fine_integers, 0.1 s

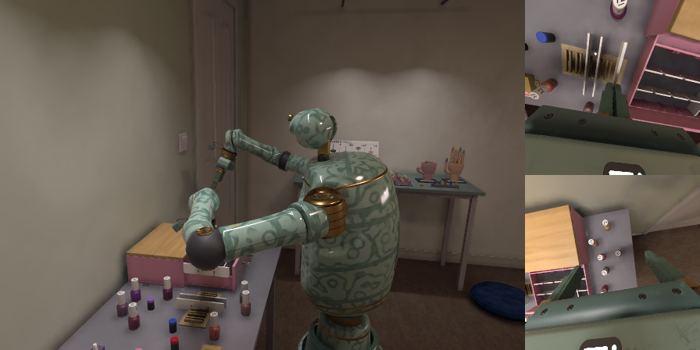R 558 -316 267, 38 4 -92, 9 -100 -1, 110. L 450 151 121, 0 1 -100, 1 -100 -1, 3. Base. Camera 97 1113 661, 17 -96 -23, -98 -18 1
55808,-31592,26727,-30545,-1298,-6092,11000,44953,15138,12051,-31363,-150,-27,288,0,0,0

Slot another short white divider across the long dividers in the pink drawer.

55811,-31627,26714,-30540,-1296,-6089,11000,45173,11134,15900,-31354,-158,12,0,-12,2,2
